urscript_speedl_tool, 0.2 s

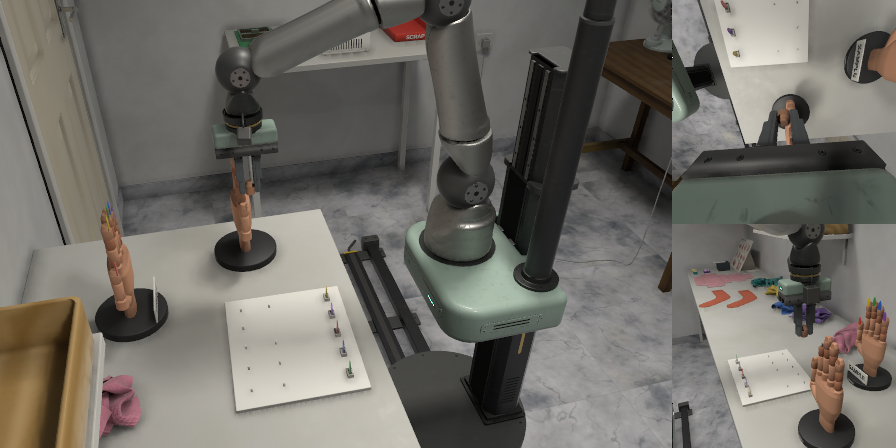R -164 608 992, 0 100 -1, -97 0 -24, 17. Camera 841, 0 58 82, 100 0 0

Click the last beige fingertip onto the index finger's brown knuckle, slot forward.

speedl(in_tool([-0.198, 0.041, -0.088, 0.01, -0.02, -0.04]), a=5)
rq_move(255)
